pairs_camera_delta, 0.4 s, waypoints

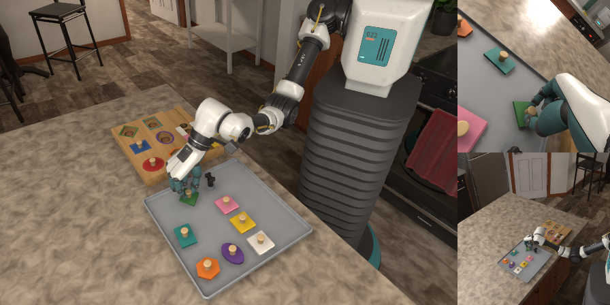R -110 107 864, 1 77 64, -80 39 -45, 3, tips 15 32 124, 17 56 126, 6 44 71, -10 40 63, -21 39 57. Base. Camera 662, -1 -77 -64

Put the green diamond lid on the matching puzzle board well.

position x=-3 y=-18 z=-10 rotation rx=-0.1 ry=-0.1 rz=+0.0 grip=-2 thumb thumb_x=+2 thumb_y=+10 thumb_z=-3 index index_x=+1 index_y=-12 index_z=-4 middle middle_x=+0 middle_y=+0 middle_z=-5 ring ring_x=+0 ring_y=+0 ring_z=-5 little little_x=+0 little_y=+1 little_z=-4 | base forward=+0 left=+0 turn_left=+0.0
